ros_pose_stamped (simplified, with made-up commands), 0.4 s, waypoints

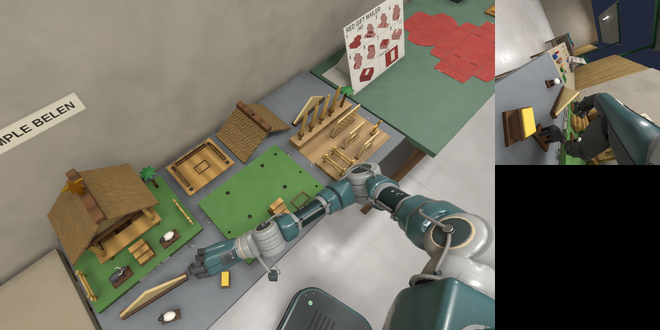R 511 57 82, 63 15 -76, 23 90 37, 52, tips 15 14 124, 24 80 126, 6 80 126, -10 40 66, -21 39 59. Base. Camera 302 111 897, 30 -42 -86, -84 -54 -2
pose: {position: {x: 0.5106, y: 0.0571, z: 0.0817}, orientation: {x: 0.175, y: 0.921, z: 0.141, w: 0.317}}
gripper: {position: 0.0517}
thumb: {thumb_x: 0.0152, thumb_y: 0.0136, thumb_z: 0.1244}
index: {index_x: 0.0238, index_y: 0.0803, index_z: 0.1256}
middle: {middle_x: 0.0059, middle_y: 0.0804, middle_z: 0.1256}
ring: {ring_x: -0.0097, ring_y: 0.0400, ring_z: 0.0657}
little: {little_x: -0.0214, little_y: 0.0393, little_z: 0.0595}
base: {forward: 0.0000, left: 0.0000, turn_left: 0.000}

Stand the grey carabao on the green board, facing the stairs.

pose: {position: {x: 0.5101, y: 0.0571, z: 0.0812}, orientation: {x: 0.176, y: 0.928, z: 0.134, w: 0.300}}
gripper: {position: 0.0466}
thumb: {thumb_x: 0.0152, thumb_y: 0.0171, thumb_z: 0.1244}
index: {index_x: 0.0238, index_y: 0.0773, index_z: 0.1256}
middle: {middle_x: 0.0059, middle_y: 0.0774, middle_z: 0.1256}
ring: {ring_x: -0.0097, ring_y: 0.0399, ring_z: 0.0650}
little: {little_x: -0.0212, little_y: 0.0392, little_z: 0.0591}
base: {forward: 0.0000, left: 0.0001, turn_left: 0.000}
